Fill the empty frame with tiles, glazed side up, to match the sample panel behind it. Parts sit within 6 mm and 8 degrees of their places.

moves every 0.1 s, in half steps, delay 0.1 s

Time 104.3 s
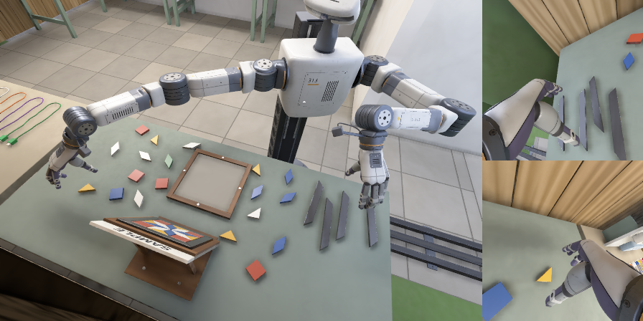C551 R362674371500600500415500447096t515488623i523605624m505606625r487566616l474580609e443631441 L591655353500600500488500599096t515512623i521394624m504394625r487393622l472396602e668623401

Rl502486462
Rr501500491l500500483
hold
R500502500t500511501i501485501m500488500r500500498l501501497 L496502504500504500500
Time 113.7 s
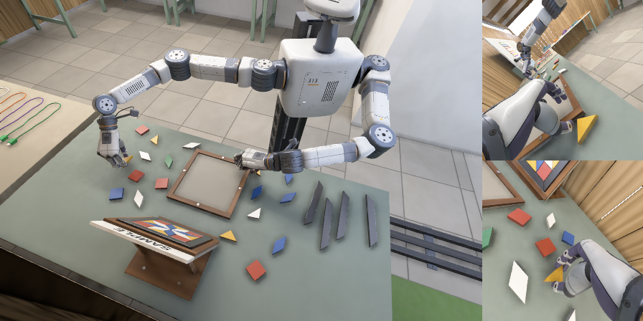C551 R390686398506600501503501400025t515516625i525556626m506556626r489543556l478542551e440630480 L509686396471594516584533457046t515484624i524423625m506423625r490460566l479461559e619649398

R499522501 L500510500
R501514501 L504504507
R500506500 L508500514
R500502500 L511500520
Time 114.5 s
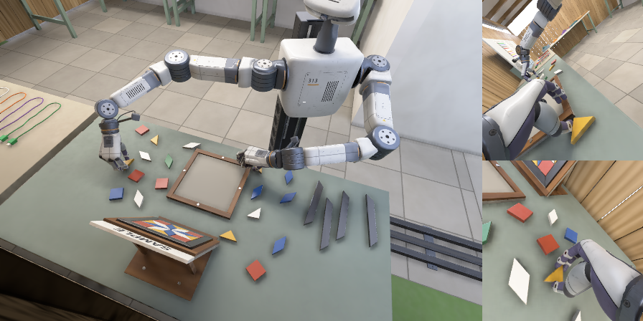C551 R390690398506600501503501400025t515516625i525555626m506556626r489543556l478542551e440631479 L512688401471595515584533456045t515484624i524423625m506423625r490460566l479461559e623651397

L511500520e516490496
L508500514
L505500509
hold
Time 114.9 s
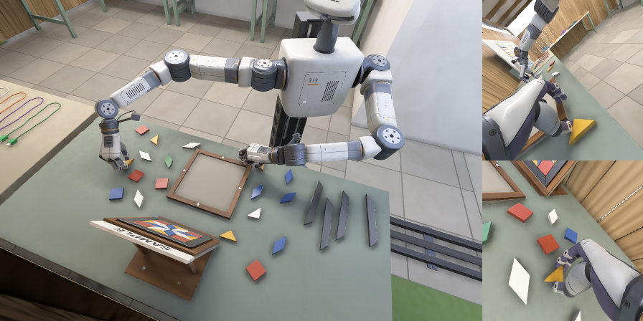C551 R390690398506600501503501400025t515516625i525555626m506556626r489543556l478542551e440631479 L514688405471595516584533457045t515483624i524423625m506423625r490460566l479461559e626650397

hold
hold
Rt501516498i498494498m500496498r500499501l501499501 L499486499t500497500i500502500m500502500
Rt501508499i500506500m501508500r501498503 L500474500t500492499i500504499m500504499r500499498l500500498
Rt501500500i501518500m500516500r500499505l501498504 L506466497499496499500t500497500i500501500m500501500r500499500l501500500
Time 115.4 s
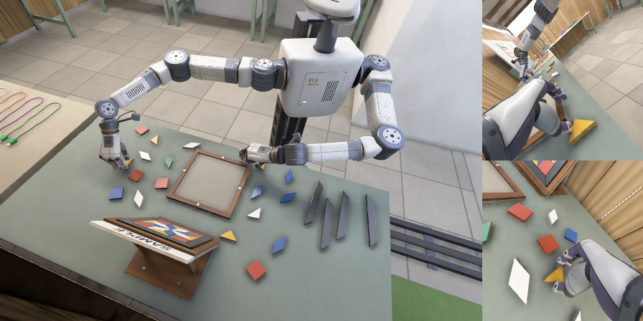C551 R390690398506600501503501400025t515516625i525556626m506556626r490543556l478542551e440631479 L514687405471595516584533457045t515483624i524423625m506423625r490460566l479461559e627649397

Rt500496500i500523500m500519500r500498506l501498505 L512468492497490497500t500501500l500500501
Ri498520499m500518500r500499504 L522472485499482496500r500500501l500500501
Ri498515498m500517499r500500502 L532482478497476494500
Ri498507498m500513499r500500502l500500502 L543490470497470491500e554442493
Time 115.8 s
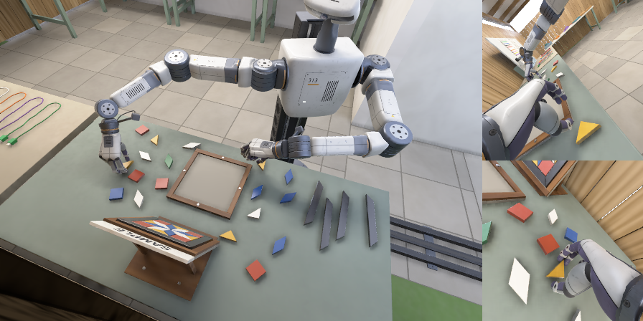C551 R390690398506600501503501400048t515514625i525578626m506575625r490541562l479539556e440631479 L516681403472595513587531462041t515481624i524424625m506424625r490459566l479461560e630643395

Ri499500499m500509499r500500502e501508501 L551494466498464489500e557426496
Ri500497501r500500502l500500502 L554496466498462489500e552420500
Rm500497501r500500502l500500502 L554498466498460489500
Rm500494501 L552498465499462487500
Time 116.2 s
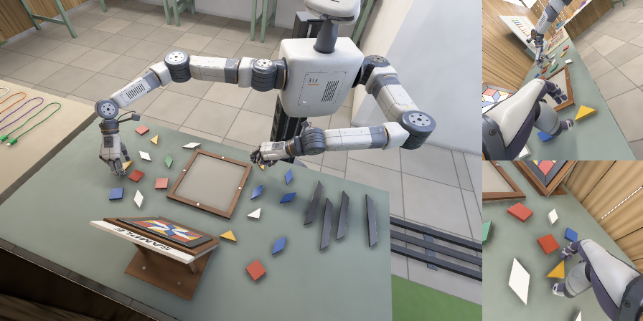C551 R390691398506600501503501400058t515512625i523583625m506588624r490541564l478539558e440632479 L526679396477597504596524484042t515482624i524424625m506424625r490459566l479461560e641630394

R500498500i500499500m500494501 L554498464499462487500
R500486500m500495501r500499501 L552498465500462489500
R501470499 L552498465502460487500
R509460495499506501500m500499500 L552498465502460487500e515436519
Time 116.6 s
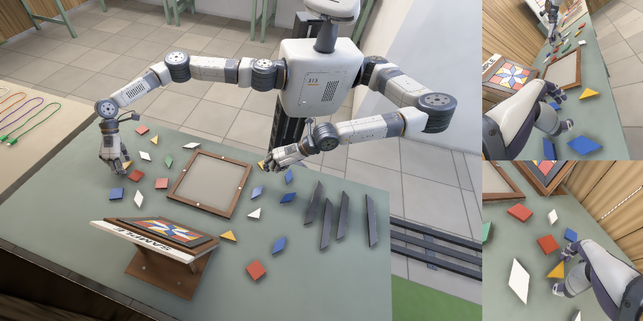C551 R390690398506600501503501400054t515512625i524581626m506582625r490541566l478539559e440632479 L537679389485599498598516510042t515482624i524424625m506424625r490459566l479461560e648614397

R516458488499516501500 L554498464502460487500e515446519
R529470476500532503500 L552498462503460489500e515460516
R542486463500544506500 L552498462506462489500e515472513
R551508455501550507500 L546498465505466490500e514476512
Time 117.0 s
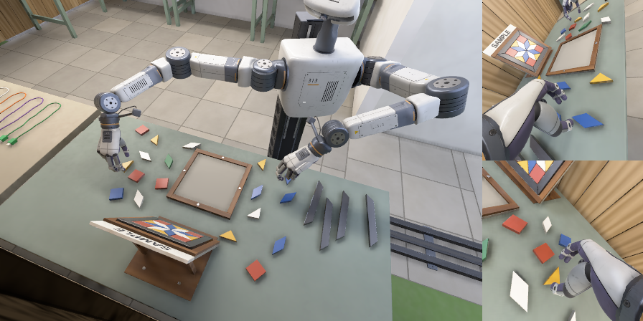C551 R393682396505600500491501400053t515512625i524581626m506581625r490540566l478539559e440629483 L548679381493600497592507538042t515482624i524424625m506424625r490459566l479461560e651603400

R551522458500548506500 L539498472503472492500
R538526467498536504500 L526498481503480494500
R523520481499524501500 L515500489502488496500
R510512490500512500500 L507500496500494497500
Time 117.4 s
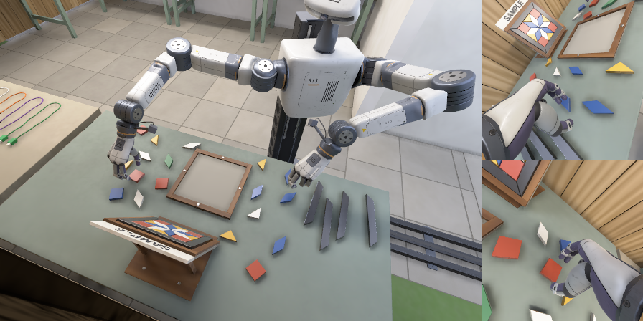C551 R402685388500600500461500408054t515512625i524581626m506581625r490540566l478539559e441622485 L557678375499600500583501556042t515482624i524424625m506424625r490459566l479461560e654600402

hold
R501502499 L500500500
hold
hold
hold
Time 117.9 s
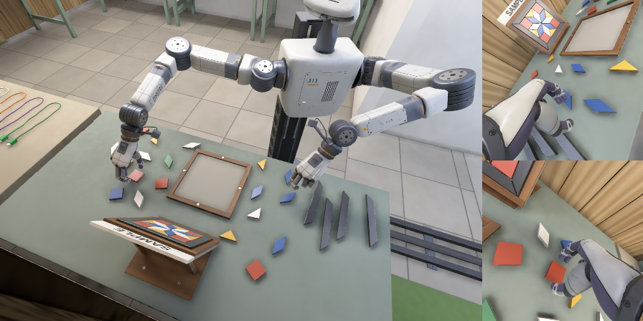C551 R404687386500600500456500410054t515512625i524581626m506581625r490540566l478539559e441621484 L558678375500600500581500558042t515482624i524424625m506424625r490459566l479461560e654599403

R500504503500502500500
R501508504
R500514503
R499518501
R500518500
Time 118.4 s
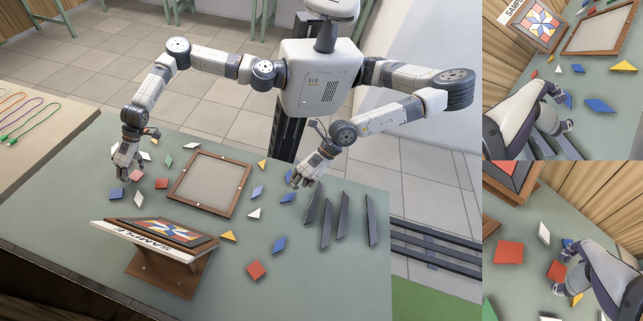C551 R404688387500600500455500411054t515512625i524581626m506581625r490540566l478539559e441621484 L558678375500600500581500558042t515482624i524424625m506424625r490459566l479461560e654599403

R500512500
hold
hold
hold
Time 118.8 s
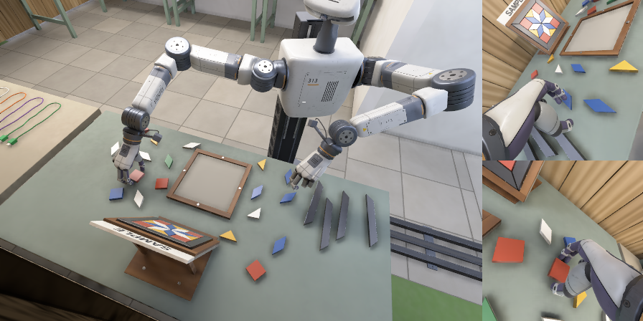C551 R404691387500600500455500411053t515512625i524581626m506581625r490540566l478539559e441621483 L558678375500600500581500558042t515482624i524424625m506424625r490459566l479461560e653599403

Rt500505500i500495500m500495500 L503500497500496500500
L509500495500492500500
Ri500495500m500495500 L516500491500484500500
Rt500504500i500495500m500495500 L523500487500476500500
Rt500505500i500494500m500495500 L532500481500470500500
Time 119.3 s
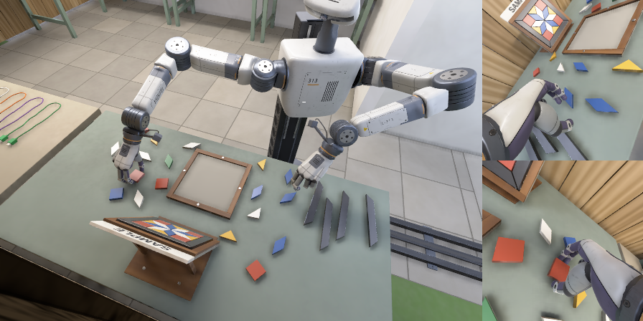C551 R404691387500600500455500411045t515516625i524576626m506576625r490540566l478539559e441621483 L559678374500600500578500563042t515482624i524424625m506424625r490459566l479461560e654599403

Ri500494500m500495500 L536500477500466500500e510488507
Rt500503499i500499499m500499499 L536500477500462500500
Rt501508498i500497499m500498499r500501498l501500499 L535500479500462500500
Rt501513498i499496499m500496499r500500497l501500497 L538500479500462500500
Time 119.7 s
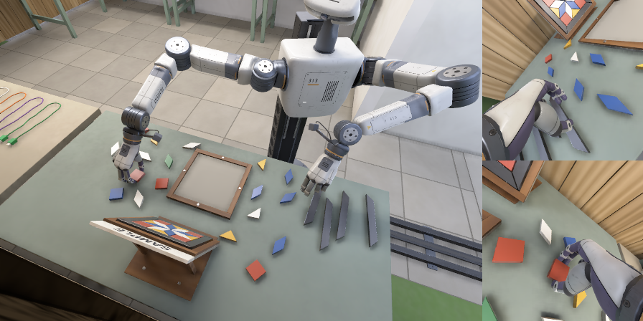C551 R404691387500600500455500411041t515517625i524572626m506573626r490540566l478539559e441621483 L566678370500600500561500579042t515482624i524424625m506424625r490459566l479461560e656597404

R500496500i499495499m500495499r500500497 L539500477500464500500
R500480500t501512498i499493499m500494498r500500497l501500497 L538500476500464500500e501492504
R501462499r500500497l501500498 L536500477500462500500
R511454498r500500497l500500498 L536500477500462500500
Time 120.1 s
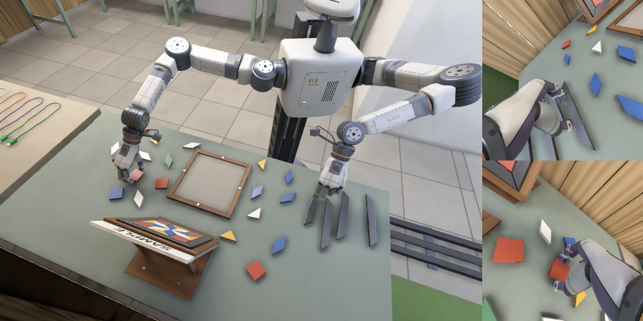C551 R404689387500600500455500411040t515519624i523573625m506573625r490540563l479539556e441621484 L574678365500600500538500592042t515482624i524424625m506424625r490459566l479461560e658596405

R526458495500498500500r500500497l500500498 L538500479501462499500
R547468489 L539500477501464499500
R567476484500496500500r500501497l500501498 L536500477499464499500
R587488479500494500500 L536500477499462499500
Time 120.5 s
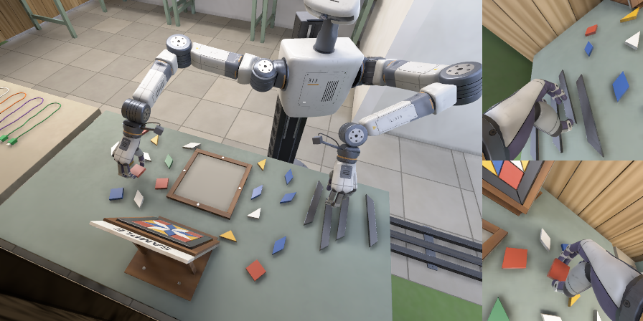C551 R409681386500600500456500410040t515518624i523573625m506573625r490540560l479539554e442619486 L581678360500600501512499599042t515482624i524424625m506424625r490459566l479461560e659596405

R601496477500492500500 L536500477500462500500
R610500474500492500500r500501499l500501499e497504491 L538500479500464500500e507520493
R610502474501492499500 L538502479500464500500
R611504473501492499500 L536502477500462500500
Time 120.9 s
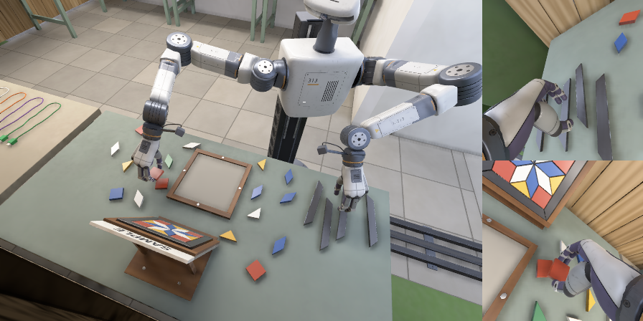C551 R428679381499600500460500408040t515518624i523573625m506573625r490541557l479541552e442618485 L589678356500600500486500599042t515482624i524424625m506424625r490459566l479461560e659597405

R606508475500494500500r499501499l500501499 L535500479500464500500
R596514479499494499500 L532500481501468499500
R580516483499494499500 L526500484501474499500
R557518488501496499500 L517500489499482499500
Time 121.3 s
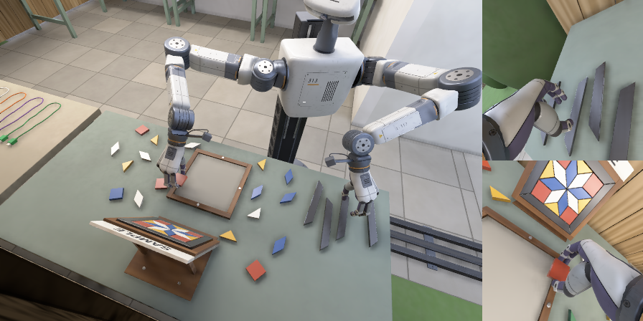C551 R450681376500600500465500406040t515518624i523573625m506573625r490542556l478542551e440619479 L596678351499600500461500592042t515482624i524424625m506424625r490459566l479461560e659599404

R536514491 L510500493499488499500
R516508496 L504500496
L501498499500498500500
hold
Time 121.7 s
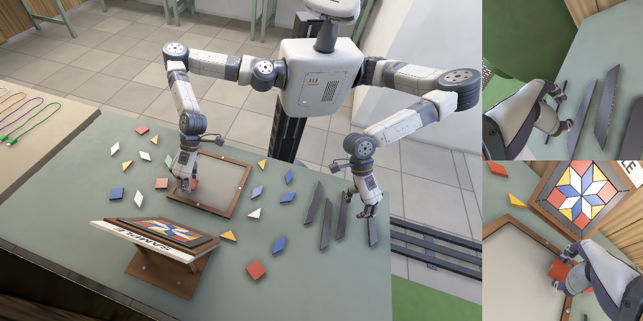C551 R458684374500600500466500406040t515518624i523573625m506573625r490542556l478542551e440621475 L599678350500600500452500588042t515482624i524424625m506424625r490459566l479461560e658600403

R500500500
L500502500
hold
hold
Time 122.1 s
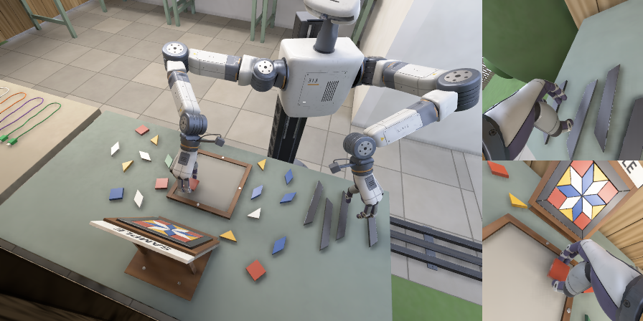C551 R459684374500600500466500406040t515518624i523573625m506573625r490542556l478542551e440621475 L599678350500600500452500588042t515482624i524424625m506424625r490459566l479461560e658600403

hold
R499504501499498499500
R497508503499498496500
R497516503
R500522500
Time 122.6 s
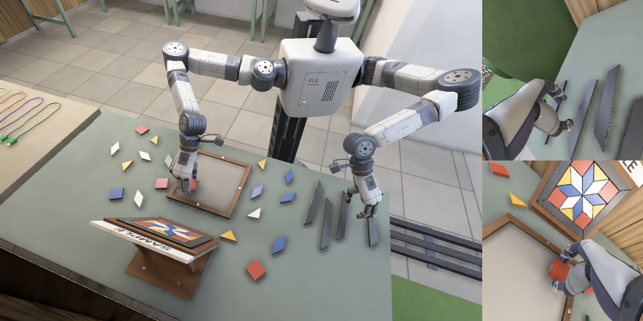C551 R458685374501600500467500406040t515518624i523573625m506573625r490542556l478542551e440621475 L599678350500600500452500588042t515482624i524424625m506424625r490459566l479461560e658600403

R500520500
R500514500
hold
hold
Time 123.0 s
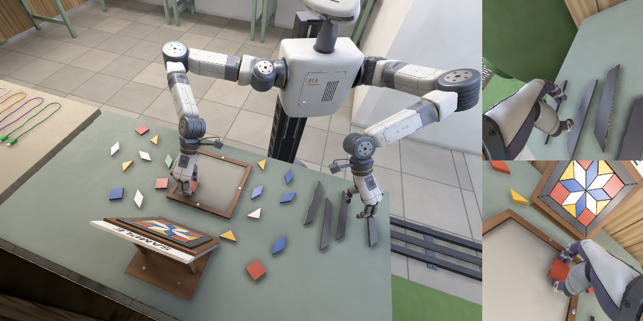C551 R458689374502600500467501406040t515518624i523573625m506573625r490542556l478542551e440621475 L599678350500600500452500588042t515482624i524424625m506424625r490459566l479461560e658600403

hold
Rt500509499i500495499m500496499
Rt500503500i500498500m500499500
Rt500499500i500501500m500501500
Rt500497500i500504500m500503500
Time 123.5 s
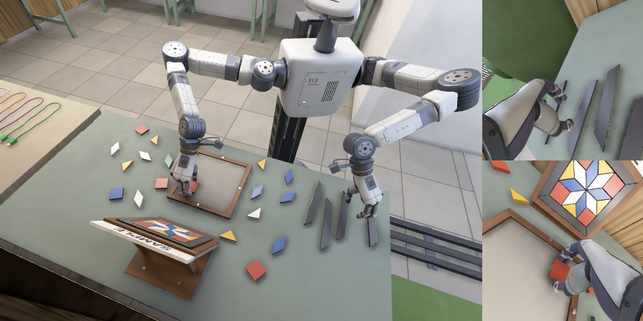C551 R458689374502600500467500406040t515517624i524573625m506573625r490542556l478542551e440621475 L599678350500600500452500588042t515482624i524424625m506424625r490459566l479461560e658600403

Rt500495500i500505500m500505500
Rt500495500i500507500m500507500r500500503l501498502
Rt500498500m500505500r500499504l500499503
Ri500503500m500504500r500498507l501498505
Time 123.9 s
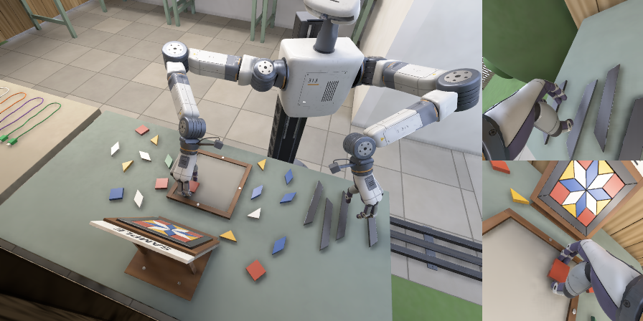C551 R458689374502600500467500406050t515513625i524578626m506578625r490542557l478542551e440621475 L599678350500600500452500588042t515482624i524424625m506424625r490459566l479461560e658600403

R500498500m500501500l500499503
R500482500r500499505l501498503
R500468500500500503500r500500502l501499503
R501466501r500500502
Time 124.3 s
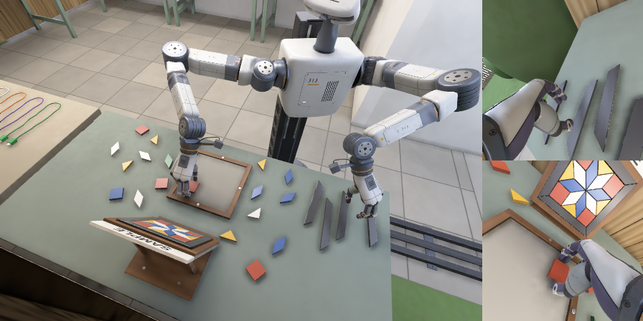C551 R458687374502600500467501406053t515513624i524581626m506581625r490540564l478539556e440621475 L599678350500600500452500588042t515482624i524424625m506424625r490459566l479461560e658600403

R503476500500500503500
R501488499l500500501e498508504
Rl500500501
hold
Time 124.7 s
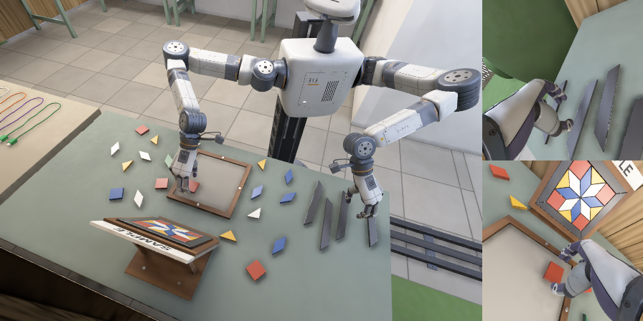C551 R458682374500600500467500406053t515513624i524581626m506581625r490540566l479539559e440621476 L599678350500600500452500588042t515482624i524424625m506424625r490459566l479461560e658600403

hold
R500500500
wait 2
B500500497
B500500489
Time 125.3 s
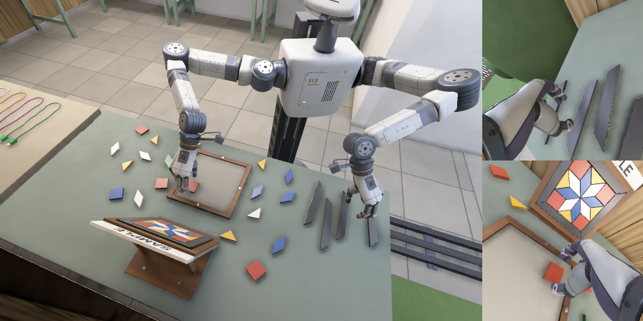C551 R458682374500600500467500406053t515513624i524581626m506581625r490540566l479539559e440621476 L599678350500600500452500588042t515482624i524424625m506424625r490459566l479461560e658600403

B500500476
B501500463
L499498501 B501500452
B500501442
